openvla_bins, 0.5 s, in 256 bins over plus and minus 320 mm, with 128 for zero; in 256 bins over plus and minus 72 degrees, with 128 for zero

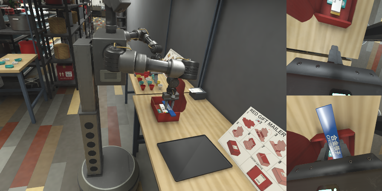R 187 88 1253, -6 88 47, -97 6 -23, 34. L 114 -119 1533, 0 99 16, -98 3 -18, 0. Base. Camera 787, 6 -88 -48

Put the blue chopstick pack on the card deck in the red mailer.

123 110 164 129 131 130 1 128 128 128 128 128 128 0 128 128 128
